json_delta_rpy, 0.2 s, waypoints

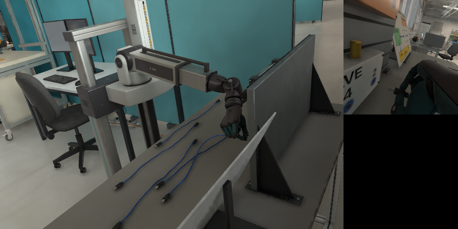R 778 -105 56, 50 -16 -85, 13 -96 26, 0, tips 18 36 104, 19 59 104, 7 32 72, -8 29 65, -17 31 58. Base. Camera 1267 -832 592, -69 59 -42, 69 71 -15

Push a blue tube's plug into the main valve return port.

{"arm": {"position": {"x": 16.7, "y": 1.4, "z": 0.2}, "thumb": {"thumb_x": -0.7, "thumb_y": 2.0, "thumb_z": -2.1}, "index": {"index_x": 0.9, "index_y": -4.6, "index_z": -2.4}, "middle": {"middle_x": 0.0, "middle_y": 0.1, "middle_z": 1.4}, "ring": {"ring_x": -0.1, "ring_y": 0.4, "ring_z": -0.4}, "little": {"little_x": 0.4, "little_y": 0.0, "little_z": 2.0}}, "base": {"forward": 0.2, "left": 0.1, "turn_left": 0.0}}
